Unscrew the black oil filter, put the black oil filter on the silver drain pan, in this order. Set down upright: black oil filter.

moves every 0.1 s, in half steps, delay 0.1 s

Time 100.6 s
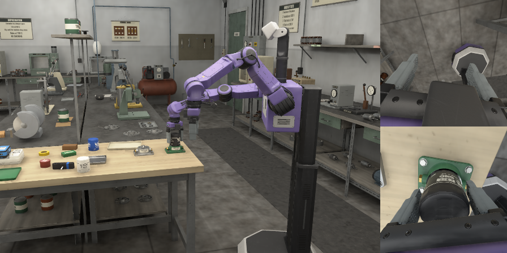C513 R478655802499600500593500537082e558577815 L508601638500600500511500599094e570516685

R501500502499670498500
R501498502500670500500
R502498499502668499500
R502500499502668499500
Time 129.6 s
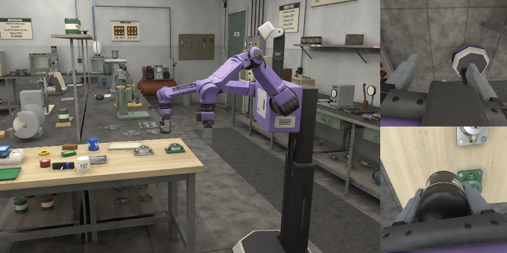C513 R462628767500600499462501593069e536564801 L525601613500600500491500600094e577516670

B518501573
R501498497 B519501578
B520502582
R501498497 B520502585
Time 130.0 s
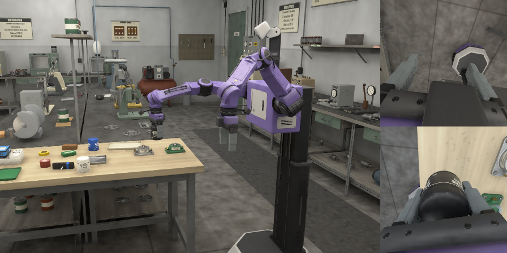C513 R454628729500600499444501583069e518564776 L548601591500600500470500595094e587515658

B520502586
L504500498 B520502587
B521502588
B521502588
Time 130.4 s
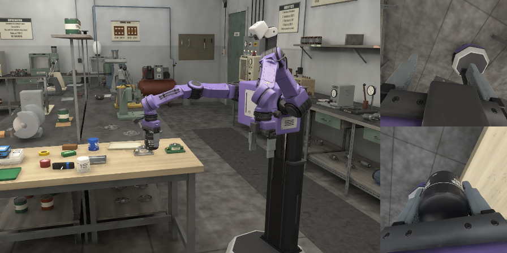C513 R455628683500600500425500566069e505564744 L580601573500600500447500585094e601516647

B521502587
B520502585
B520502583
B519502580
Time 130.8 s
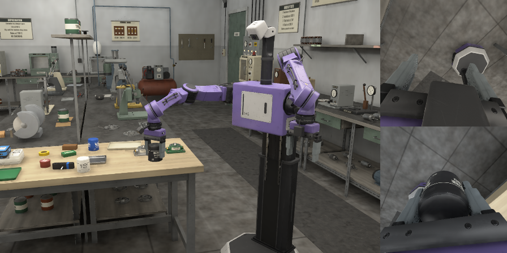C513 R466628639500600500411500546069e500564711 L615601562500600500428500569094e617516640

B518502576
B517502571
L499498503 B516501566
B514501560
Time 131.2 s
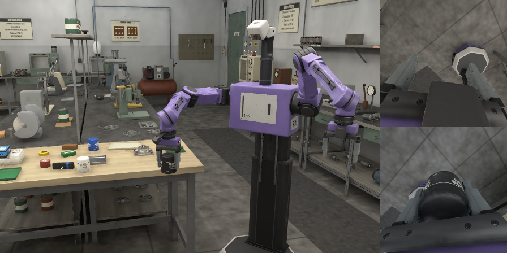C513 R483628607500600500404500528069e502564689 L644601561500600500416500554094e629516638

B513501554
R497496504 L499498503 B511501548
L498500501 B509501540
B507501532
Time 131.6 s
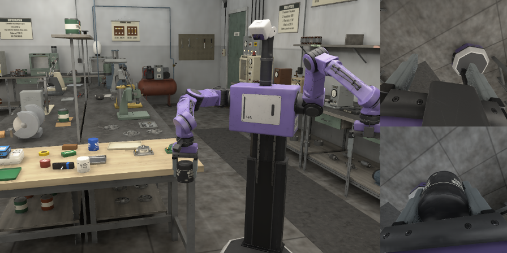C513 R503628582500600500401500511069e508564664 L669601564500600500408500539094e642515638

B506501525
R497498504 B504501517
R497498504 L496498500 B502501509
R497498504 B502501500
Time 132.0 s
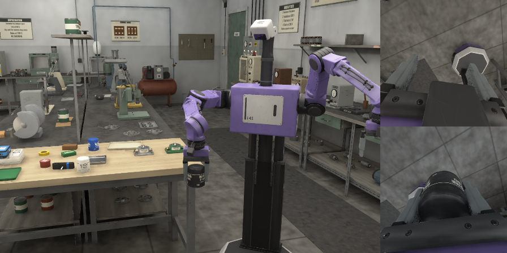C513 R510628574500600500400500505069e510564658 L678601566500600500406500533094e645516638

B506501491
B512500481
B519500470
R495504498 B525500459
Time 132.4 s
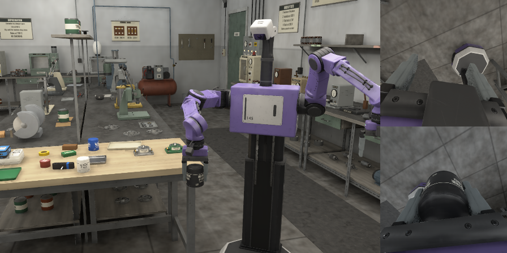C513 R507627574500600499400500506069e508564658 L674600564500600500406500535094e643516635

R495502498 L494502496 B530499450
L495500498 B535498439
R495498503 B540498432
B545497427
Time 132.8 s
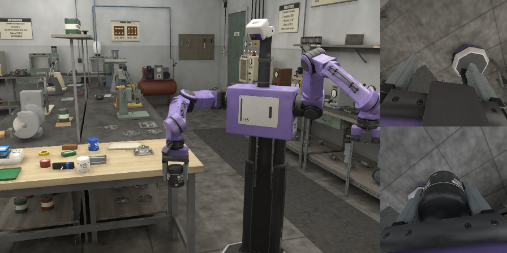C513 R486628576500600500402500518069e496564659 L650601545500600500411500546094e628516620

B549496421
L496500497 B552495415
R496500502 B554495413
B556495412
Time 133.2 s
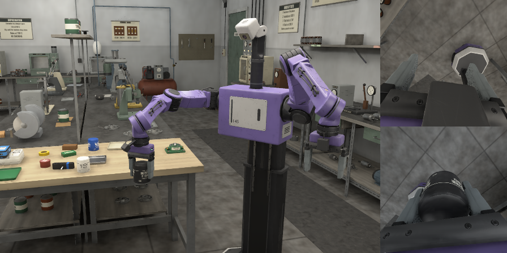C513 R451628586500600500408500538069e478564665 L605601521500600500422500563094e599516600

B558494411
L499498503 B559494410
B558494412
B557494415
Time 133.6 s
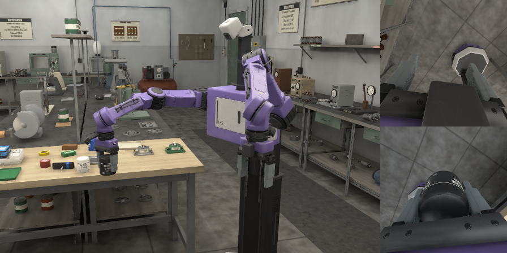C513 R408628611500600500422500563069e454564682 L538601506500600500443500582094e549516582

L502498504 B556495417
B554495421
B551495426
B547496430
